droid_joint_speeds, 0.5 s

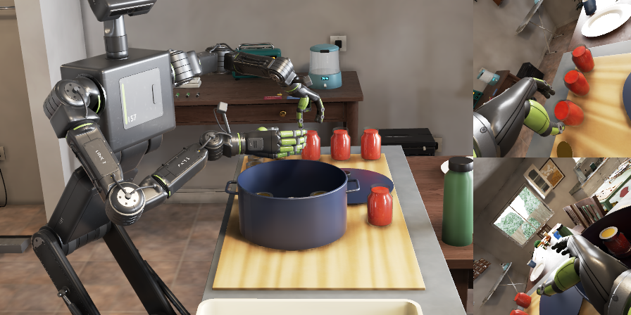R joints 43 11 -68 107 -16 -40 142, 460 191 1035, 15 99 -7, 99 -15 5, 86, tips 15 -4 125, 21 98 125, 4 98 125, -13 98 121, -28 98 106. L joints 111 108 -113 121 45 -90 89, 302 576 941, 0 2 -100, -27 -96 -2, 64, tips 15 -7 124, 23 -87 126, 6 -86 125, -10 -40 66, -21 -39 60. Torso joints 413. Base. Camera 1488 -1437 1634, -56 76 -33, 81 58 -5

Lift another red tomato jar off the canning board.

[0.00, 0.00, 0.00, 0.00, 0.00, 0.00, 0.00, 0.10, 0.000, 0.000, 0.000, 0.000, 0.000, 0.000, 0.000, 0.000, 0.000, 0.000, 0.000, 0.000, 0.000, 0.000, 0.000, -0.09, -0.03, -0.14, -0.02, -0.11, 0.16, 0.15, 0.33, 0.000, 0.000, 0.000, 0.000, 0.000, 0.000, 0.000, 0.000, 0.000, 0.000, 0.000, 0.000, 0.000, 0.000, 0.000, 0.000, 0.000, 0.000, 0.000]
